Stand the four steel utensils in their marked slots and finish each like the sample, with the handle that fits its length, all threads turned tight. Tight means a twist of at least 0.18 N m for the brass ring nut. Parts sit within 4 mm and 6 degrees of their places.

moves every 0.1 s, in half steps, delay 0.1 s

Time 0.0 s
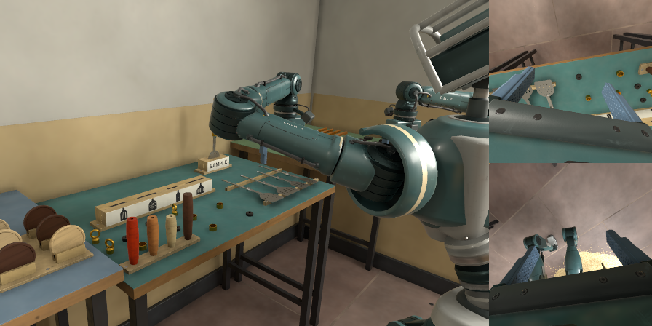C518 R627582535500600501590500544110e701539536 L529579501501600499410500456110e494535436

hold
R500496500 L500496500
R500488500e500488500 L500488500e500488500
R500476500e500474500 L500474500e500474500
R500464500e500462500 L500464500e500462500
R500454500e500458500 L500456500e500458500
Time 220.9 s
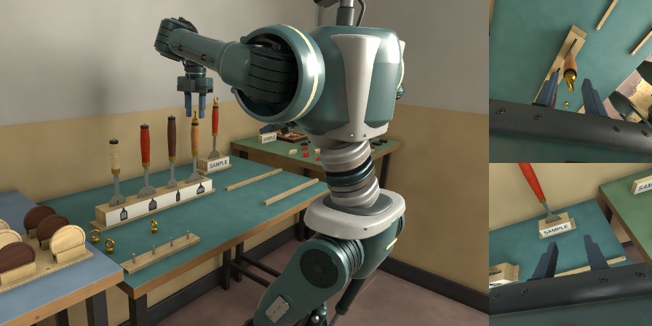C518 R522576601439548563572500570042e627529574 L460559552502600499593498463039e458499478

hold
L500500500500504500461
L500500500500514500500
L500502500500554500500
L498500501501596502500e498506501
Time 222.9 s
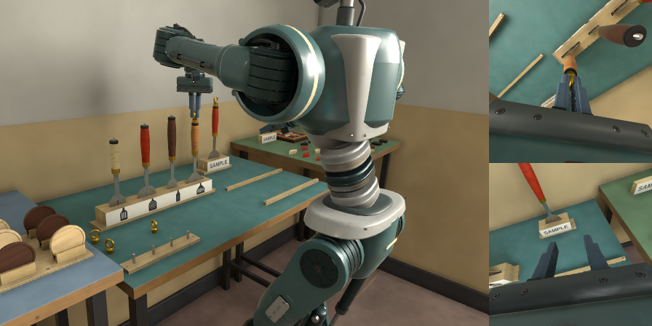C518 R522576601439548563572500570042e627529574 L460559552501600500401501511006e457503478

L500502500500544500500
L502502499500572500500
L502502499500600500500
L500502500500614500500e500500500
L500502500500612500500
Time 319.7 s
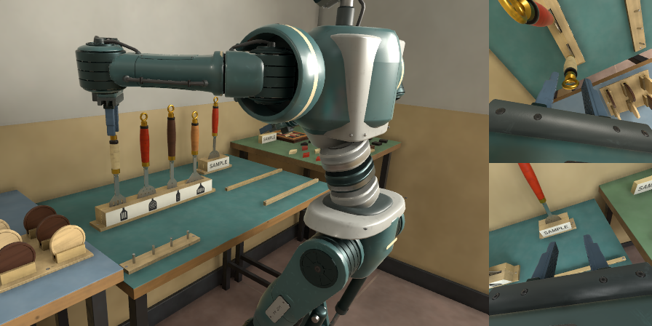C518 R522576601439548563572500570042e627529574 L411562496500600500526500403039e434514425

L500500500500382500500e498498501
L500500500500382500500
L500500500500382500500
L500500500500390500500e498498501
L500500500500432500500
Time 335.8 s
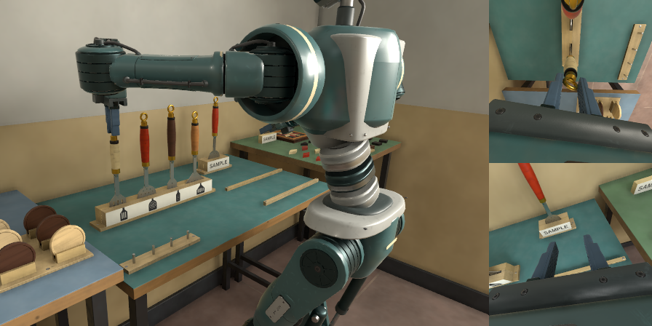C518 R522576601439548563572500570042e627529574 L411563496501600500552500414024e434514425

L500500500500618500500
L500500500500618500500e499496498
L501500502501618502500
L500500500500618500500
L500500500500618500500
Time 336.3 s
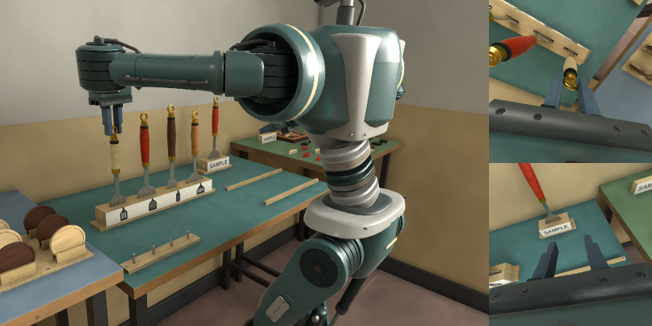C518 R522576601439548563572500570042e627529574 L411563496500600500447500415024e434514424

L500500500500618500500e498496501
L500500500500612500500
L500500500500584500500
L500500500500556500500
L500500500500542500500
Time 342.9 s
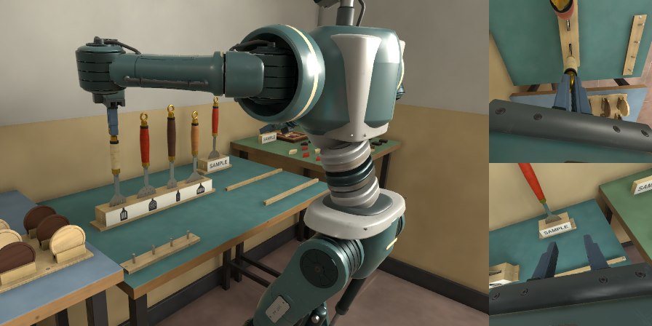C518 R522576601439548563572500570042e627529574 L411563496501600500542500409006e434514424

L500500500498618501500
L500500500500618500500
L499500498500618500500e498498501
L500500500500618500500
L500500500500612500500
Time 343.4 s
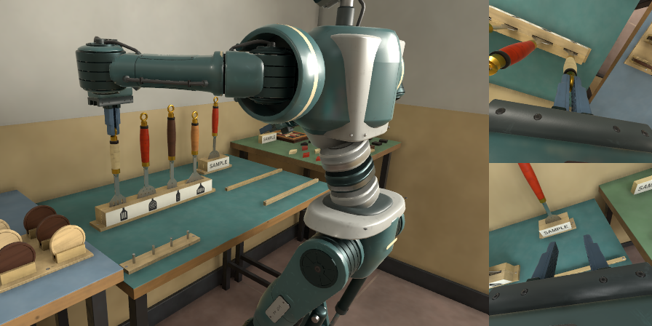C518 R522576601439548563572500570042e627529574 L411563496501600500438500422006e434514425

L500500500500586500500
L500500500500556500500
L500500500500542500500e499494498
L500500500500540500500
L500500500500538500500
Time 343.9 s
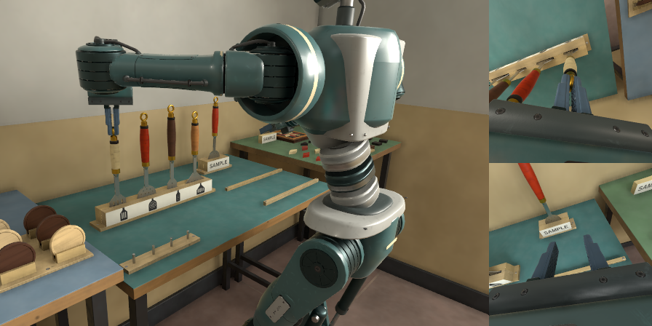C518 R522576601439548563572500570042e627529574 L411563496501600500403501476006e434514425

L500500500500544500500
L500500500500572500500
L500500500500600500500
Re500502500 L500500500501614502500e499494498
L500500500501618502500
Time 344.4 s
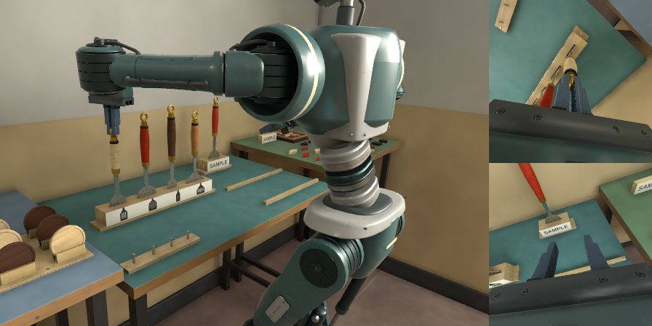C518 R522576601439548563572500570042e627529574 L411563496501600500409501542006e434514425

L500500500500618500500
L498500501500618500500
L500500500500618500500e498498501
L500500500500618500500
L500500500500618500500
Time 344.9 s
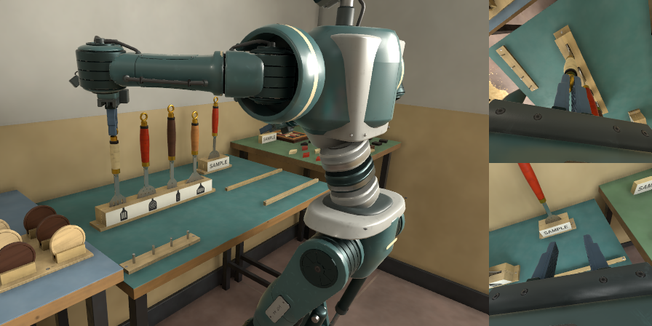C518 R522576601439548563572500570042e627529574 L411563496500600500497500600006e434514425

L500500500500618500500e499498498
L500500500500618500500
L500500500500610500500
L500500500500568500500
L500500500500524500500
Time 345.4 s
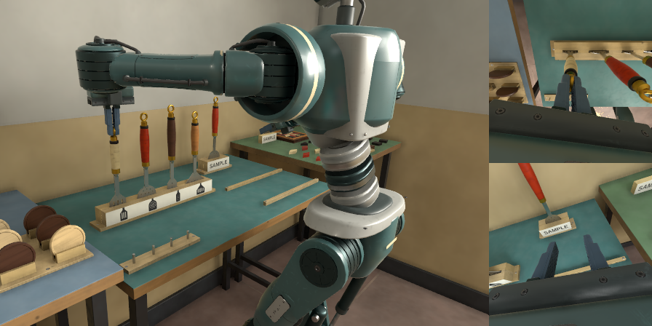C518 R522576601439548563572500570042e627529574 L411563496501600500584499554006e434514425

hold
hold
L500500500500498500533
L500500500500486500500
L500500500500448500500e499496498
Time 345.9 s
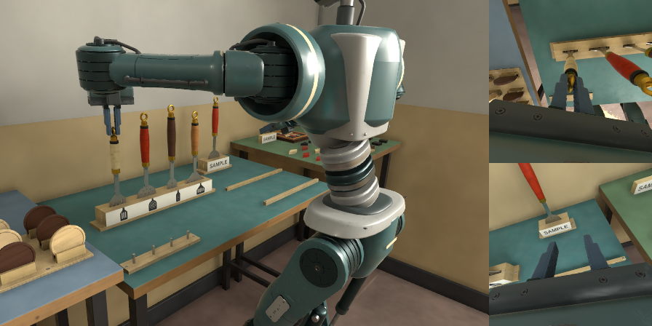C518 R522576601439548563572500570042e627529574 L411563496501600500586499552016e434514425

L500500500500410500500
L500500500500392500500
L500500500500388500500e499498498
L500500500500386500500
L500500500500386500500
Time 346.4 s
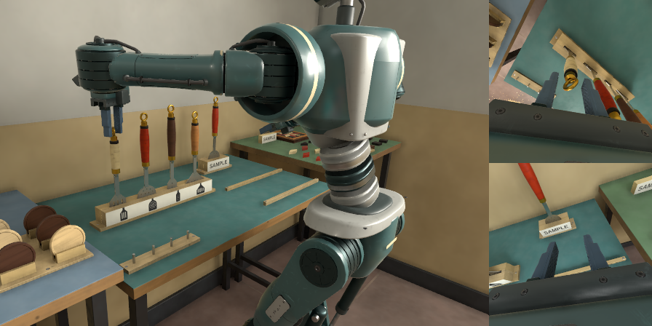C518 R522576601439548563572500570042e627529574 L411563496500600500515500599039e434513425

L502500499500388500500
L502500499500388500500e499496498
L500500500500388500500
L500500500500388500500
L500500500500388500500
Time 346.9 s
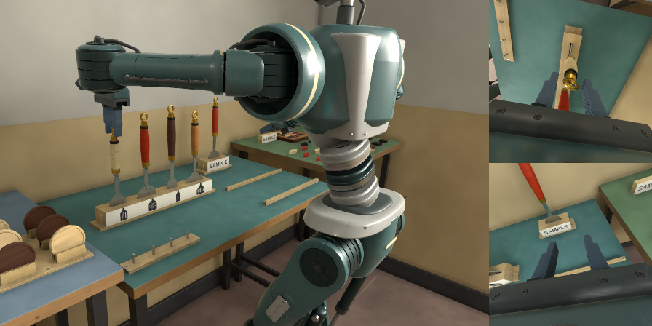C518 R522576601439548563572500570042e627529574 L411563496500600500421500561039e434513425

L500500500500388500500e498498501
L500500500502386499500
L500500500502394499500
L500500500499434498500
hold
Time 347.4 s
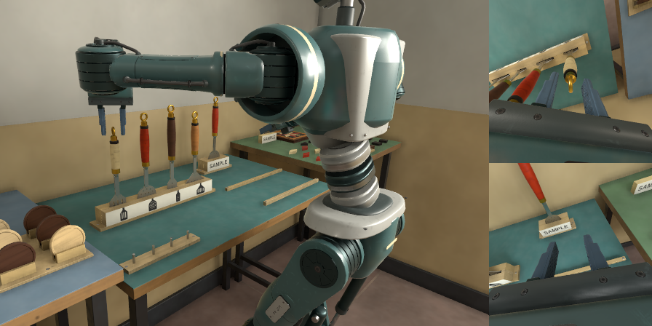C518 R522576601439548563572500570042e627529574 L411563496500600500405500467039e434514425

hold
L500500500500500500500
hold
L500500500500500500461
L500500500500504500500
L500500500501510502500
L500500500501526502500e498494496
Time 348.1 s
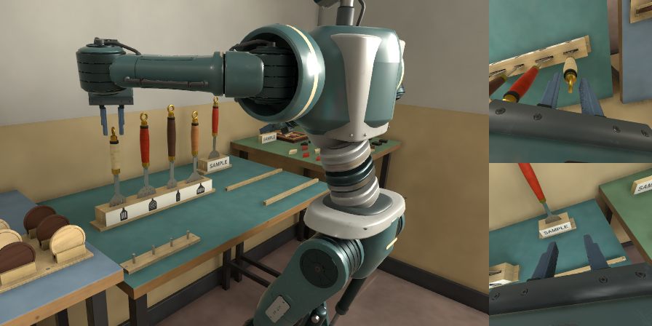C518 R522576601439548563572500570042e627529574 L411563496501600499406501465026e434514425

L500500500500548500500
L499500498500574500500
L500500500500594500500
L500500500500602500500e497498499
L500500500500600500500
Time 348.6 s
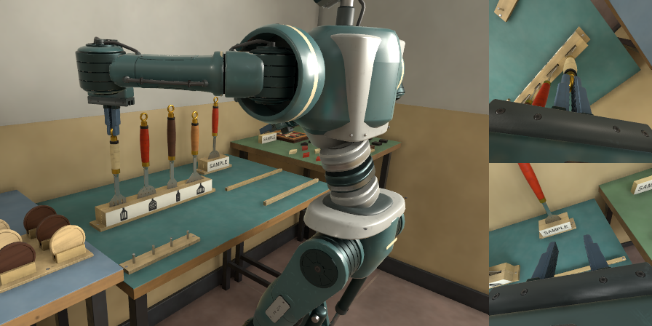C518 R522576601439548563572500570042e627529574 L411563496500600500404500527006e434514425

L500500500500576500500
L500500500500552500500
L500500500500484500500
hold
hold
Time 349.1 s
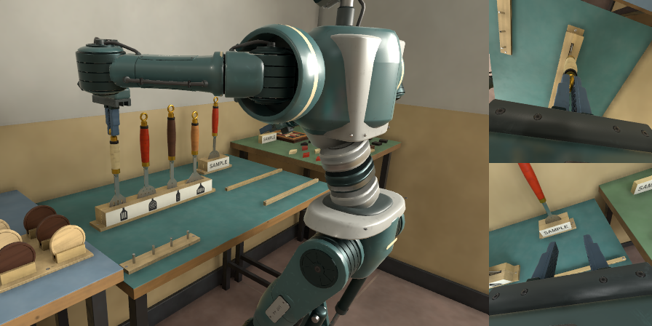C518 R522576601439548563572500570042e627529574 L411563496501600500418500557006e434514425

hold
hold
L500500500500516500500
L499500498500532500500
L499500498500526500500
hold
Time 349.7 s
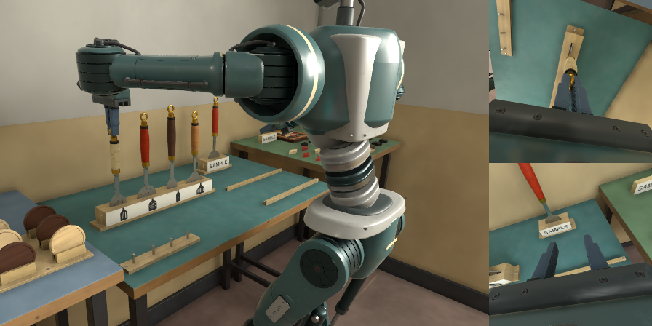C518 R522576601439548563572500570042e627529574 L411563496501600500424500565006e434514425

hold
L500500500500502500536
hold
hold
hold
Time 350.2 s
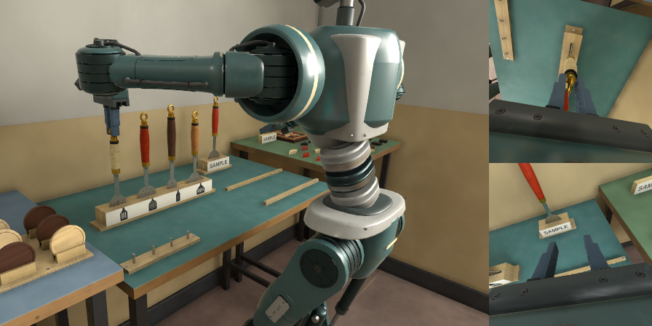C518 R522576601439548563572500570042e627529574 L411563495501600500427500569021e434514425

hold
hold
L500496500
L500476500
L504456498
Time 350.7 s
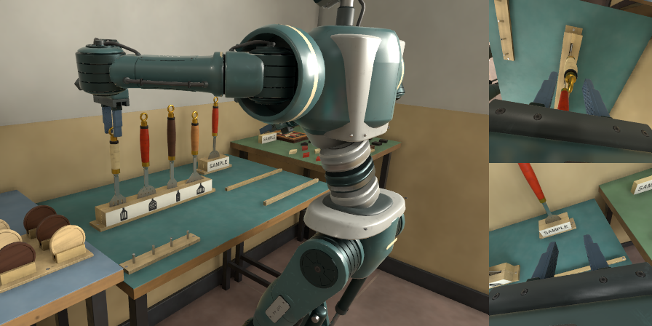C518 R522576601439548563572500570042e627529574 L411563495501600500427501569042e434514425

L519448485e501472482
L536452469
L558466448
L574482434
L581500427
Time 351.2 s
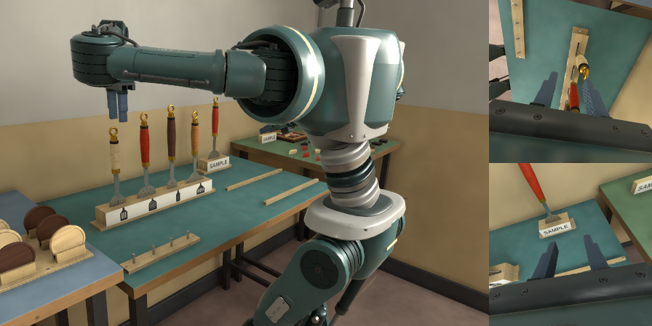C518 R522576601439548563572500570042e627530574 L419551489500600500428500569042e434510417

L583512426
L583518426
L578520430e523500429
L564520443e521500443
L546516460
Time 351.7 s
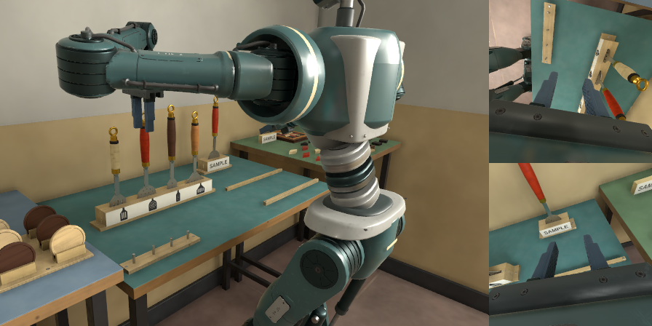C518 R522576601439548563572500570042e627529574 L441554470500600500427500569042e439511396

L523510479
hold
hold
hold
hold
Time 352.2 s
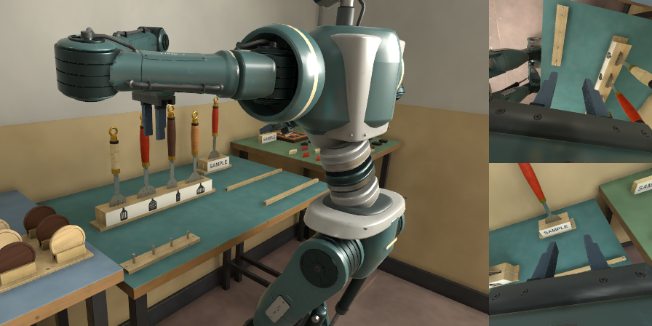C518 R522576601439548563572500570042e627529574 L447556464500600500427500569042e441512390

hold
hold
hold
hold
hold
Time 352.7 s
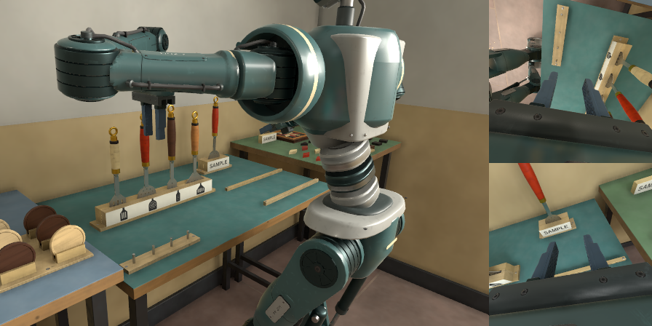C518 R522576601439548563572500570042e627529574 L447556464501600500427500569042e441512390

hold
hold
hold
hold
hold
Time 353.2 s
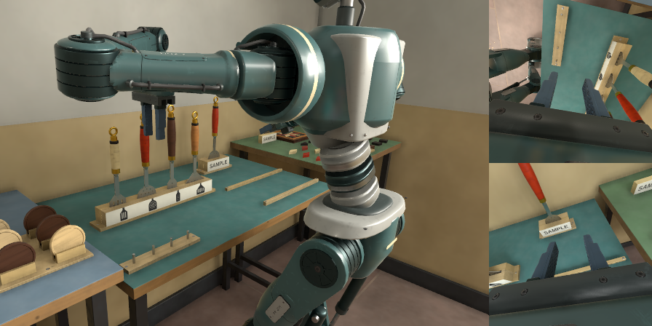C518 R522576601439548563572500570042e627529574 L447556464501600500427500569042e441512390

done
